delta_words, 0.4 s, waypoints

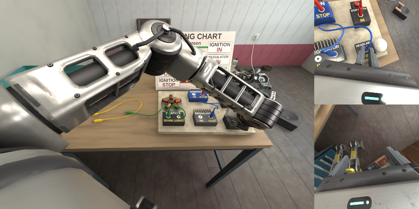R 422 149 -38, 0 100 0, 88 0 -48, 110. L 315 395 311, 31 78 54, 87 0 -49, 12. Base. Head 29 46. Camera 473, 0 72 70, 100 0 0

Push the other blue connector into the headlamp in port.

R right 0 L up 2 tipaway 0 open 14 B500500500
